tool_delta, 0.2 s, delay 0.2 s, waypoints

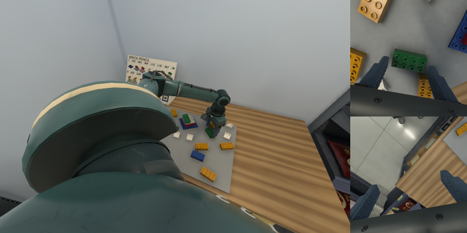R 326 185 -14, 0 100 0, -50 0 87, 110. L 203 522 451, -1 100 0, -31 0 95, 70. Base. Head 60 43. Camera 573, 0 69 73, 100 0 0

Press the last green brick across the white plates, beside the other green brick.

R500500500 L500501508 B500500500 E499500
